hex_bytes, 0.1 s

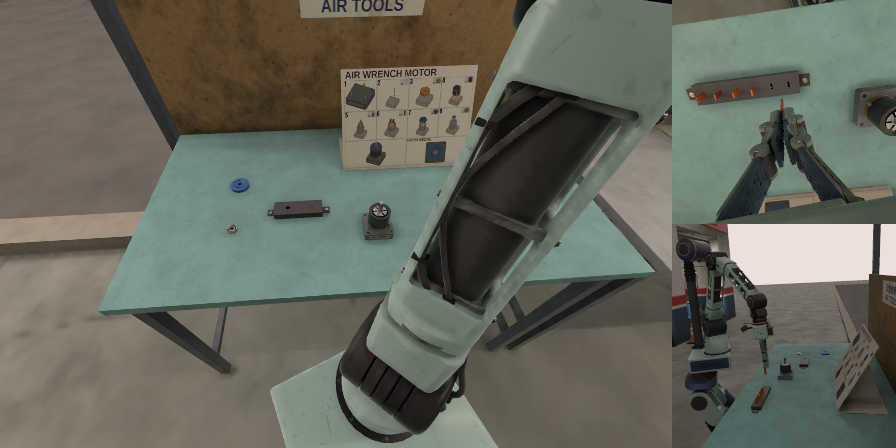R 301 480 442, -1 100 7, -98 1 -21, 2. Camera 624, 0 78 63, 100 0 0

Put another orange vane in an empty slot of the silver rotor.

7918C37A27D07F6691FFF
